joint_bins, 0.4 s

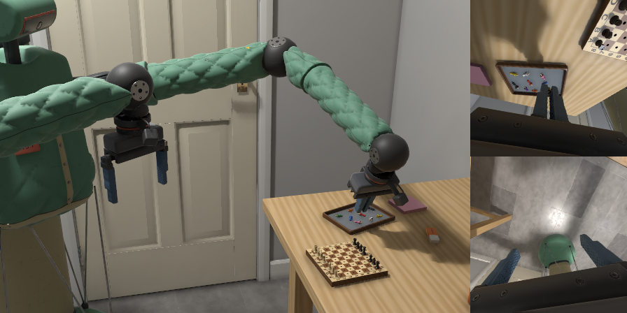R joints 102 34 -83 114 -75 98 -98, 641 -25 256, 0 0 -100, 0 -100 0, 110. L joints 110 48 -126 77 106 -100 -6, 829 518 72, -40 20 -90, -46 -89 1, 6. Torso joints 534. Camera 1473 -570 720, -66 65 -38, 71 71 -1

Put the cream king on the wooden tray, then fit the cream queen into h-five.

128 128 128 128 128 128 128 255 121 119 111 99 120 91 100 0 128
